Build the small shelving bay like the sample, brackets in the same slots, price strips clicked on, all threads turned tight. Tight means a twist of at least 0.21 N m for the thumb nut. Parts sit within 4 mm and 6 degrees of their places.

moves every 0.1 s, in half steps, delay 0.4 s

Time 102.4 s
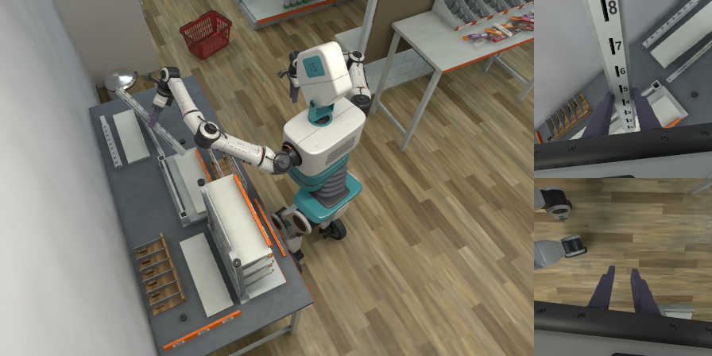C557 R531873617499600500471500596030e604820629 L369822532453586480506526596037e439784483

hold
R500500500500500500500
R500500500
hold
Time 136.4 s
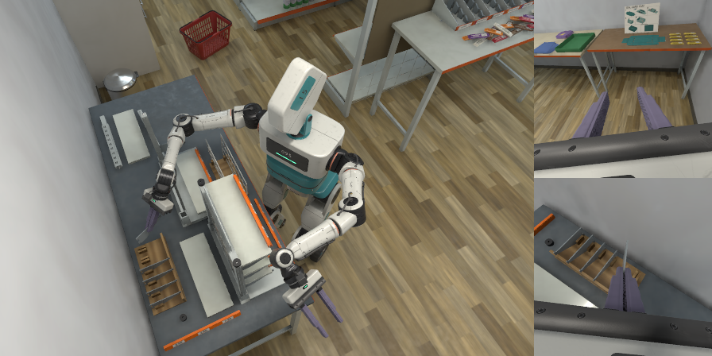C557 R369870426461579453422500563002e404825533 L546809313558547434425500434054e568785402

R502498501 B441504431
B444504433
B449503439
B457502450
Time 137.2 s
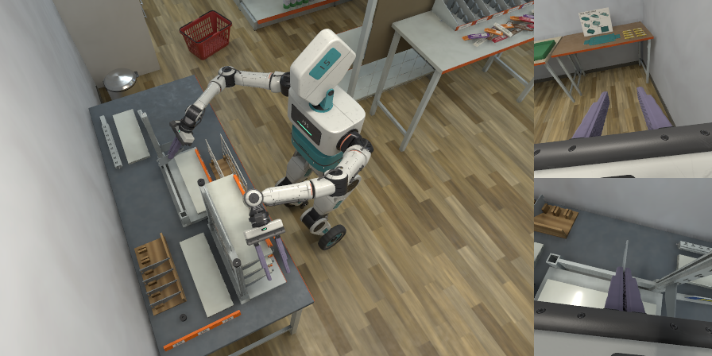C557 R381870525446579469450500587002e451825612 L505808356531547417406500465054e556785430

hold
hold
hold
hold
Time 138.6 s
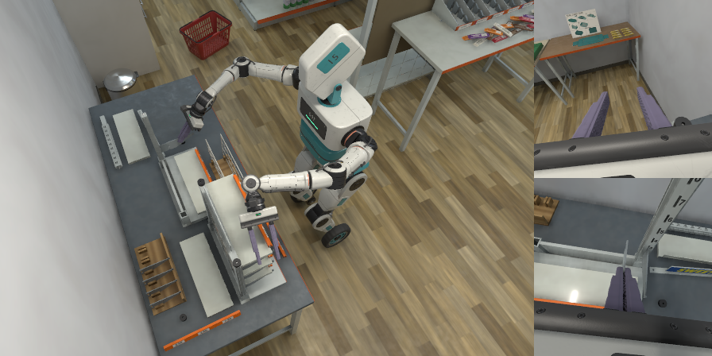C557 R386869545444579474457499590002e465825626 L498808366524547415404500473054e556785436

R479492503501502503500
R480496494
R487500494
R495500497
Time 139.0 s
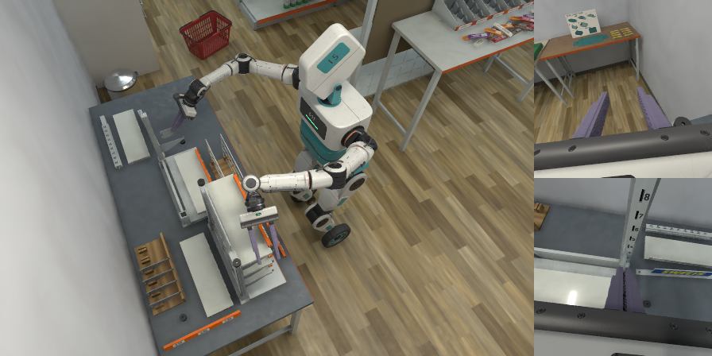C557 R379862555445579473457501590002e466822628 L498808366524547415404500473054e556785436

hold
hold
R500500500
R496500499500498500500
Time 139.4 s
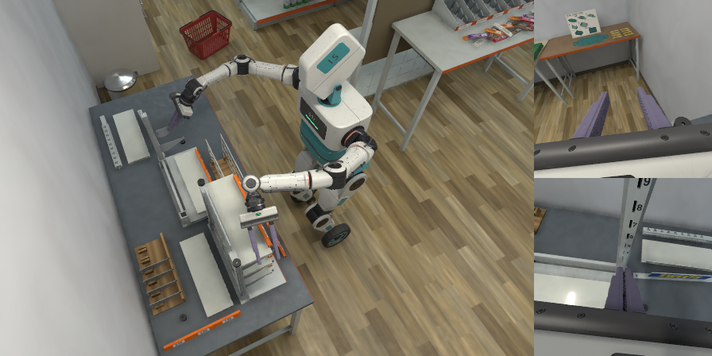C557 R375861555444579474458500591002e465822625 L498808366524547415404500473054e556785436

R491498496
R489498495
R489498495
R491500496
R491500496
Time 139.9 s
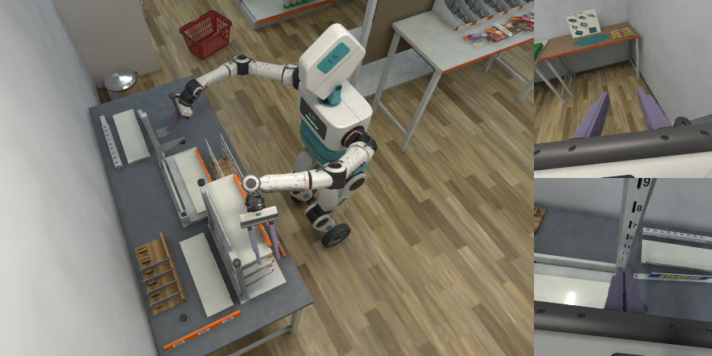C557 R374861555444579474458500591002e465822625 L498808366524547415404500473054e556785436

R491500496
R491502496
R495506497
R500508500
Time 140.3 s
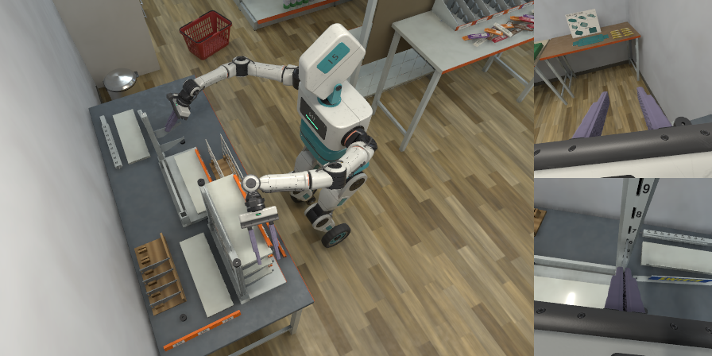C557 R372861554444579474457500590002e464822622 L498808366524547415404500473054e556785436

R500508500
R500510500
R500508500
hold
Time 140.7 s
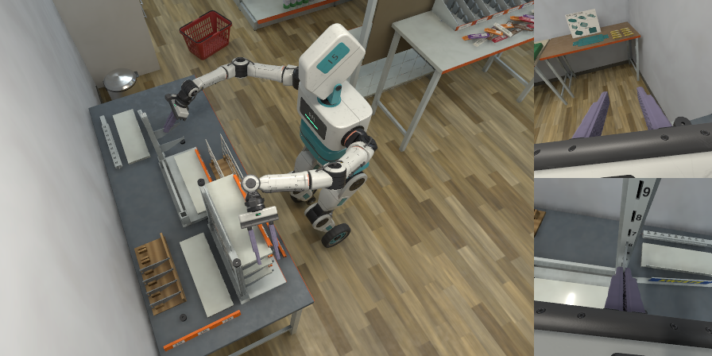C557 R371862553444579474457500590002e463822621 L498808366524547415404500473054e556785436

hold
R500506500501500498516
hold
hold
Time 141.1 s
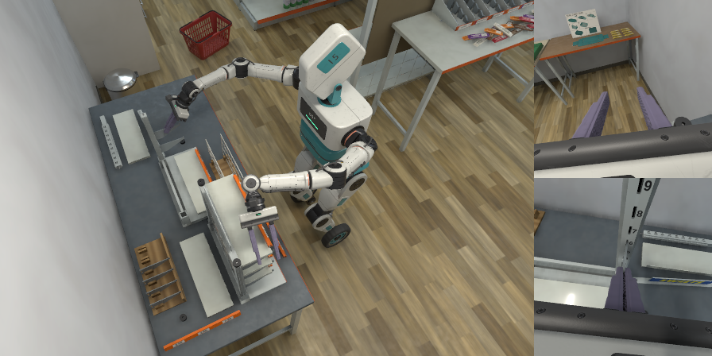C557 R371863553443578473457500591002e463823621 L499808366524547415404500473054e556785436

hold
hold
hold
R500498500
R500498500
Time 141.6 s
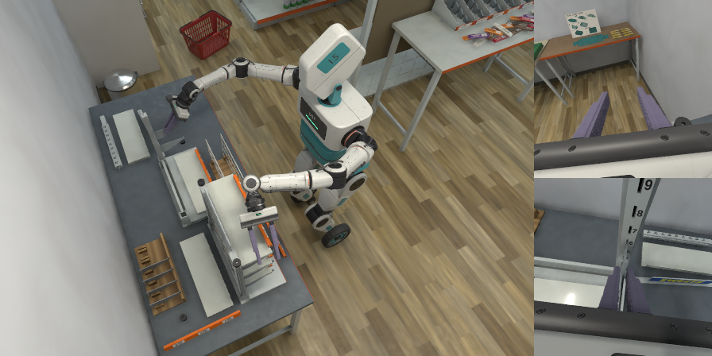C557 R371864553444578474458500591018e463823621 L498808366524547415404500473054e556785436

R511484505
R524464511
R530450516
R532448517501502498500
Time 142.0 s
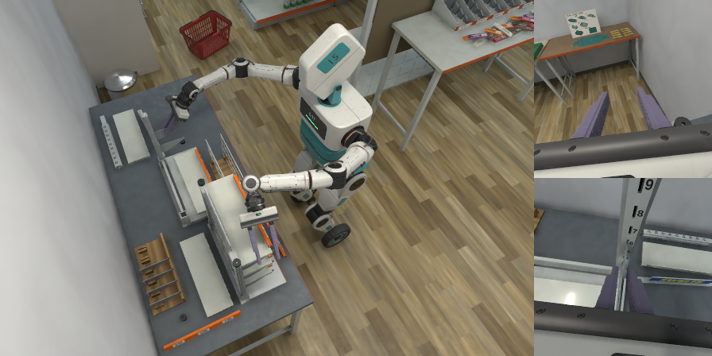C557 R371864553444579474457500590018e463823621 L498808366524547415404500473054e556785436

R534442521502512494500
R538434526501522488500
R538432526499526490500
R534440521500526493500
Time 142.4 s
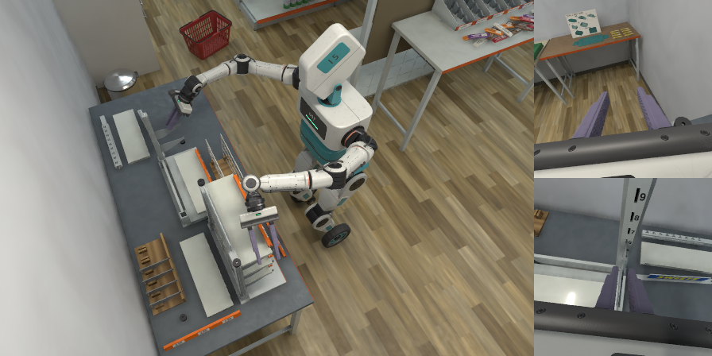C557 R376855556444578474458500591018e465821625 L498808366524547415404500473054e556785436

R525454517501520496500
R519466511501510498500
R510482507
R503494502
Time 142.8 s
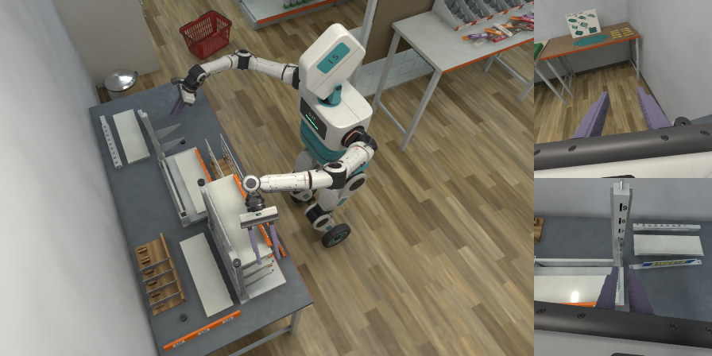C557 R384841561445582483473502596018e465815627 L498808366524547415404500473054e556785436

hold
hold
hold
B502500504
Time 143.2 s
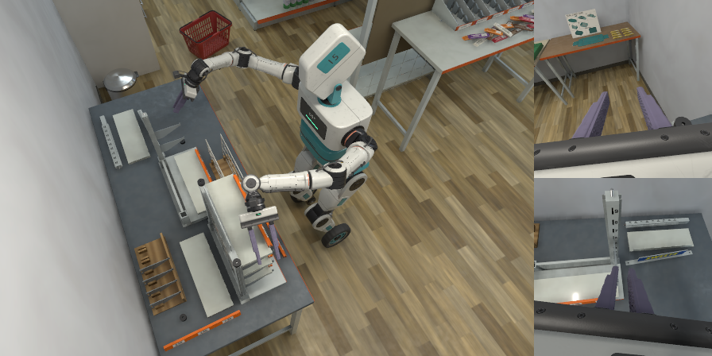C557 R387835563445582487480502598018e465812626 L498808366524547415404500473054e556785436

B507500513
B512500525
R498502496 L501504496 B518501536
L502502497 B523501546
R501500496 B527501554
L501502498 B530502562
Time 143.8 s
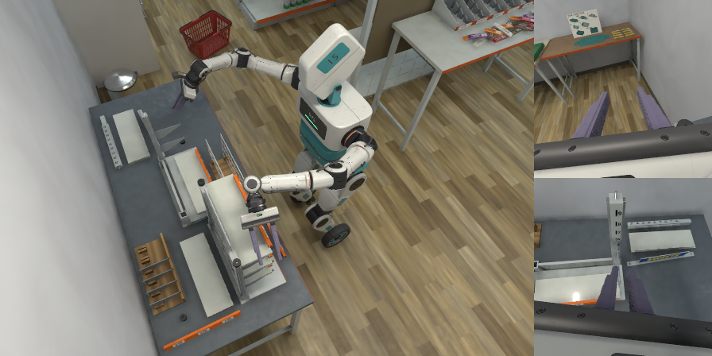C557 R386835560445582486478502597018e463812624 L501808364525547415404500471054e557785435

R499500497 B533502568
L504500498 B536502573
B537502576
B538503577
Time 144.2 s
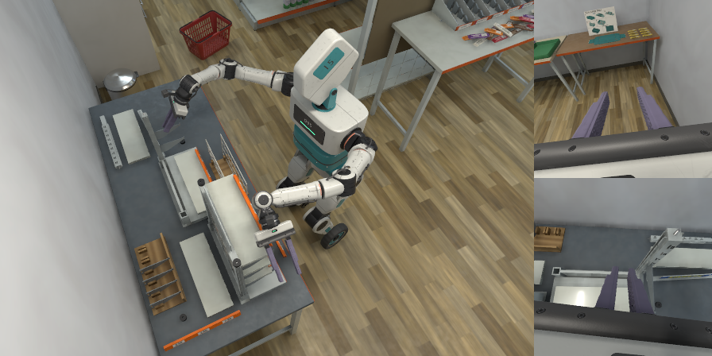C557 R379835528448583479465502594018e446812602 L519808350536547420409500459054e565785428

B538503576
B537503574
B534503571
B532502566
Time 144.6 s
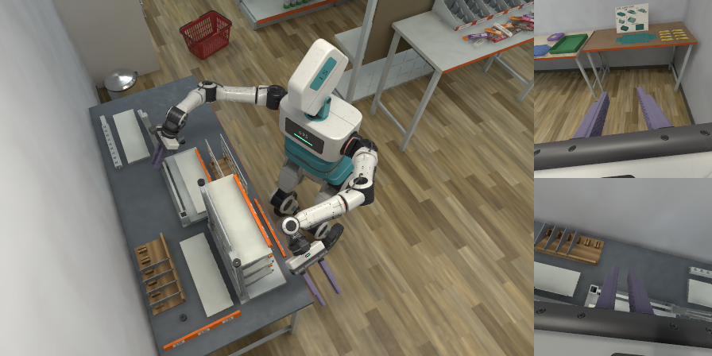C557 R376835475454583468445502584018e426811563 L552808333553547429420500440054e580785419

B529501559
B525501551
L497500501 B520501542
R499498504 B515501532
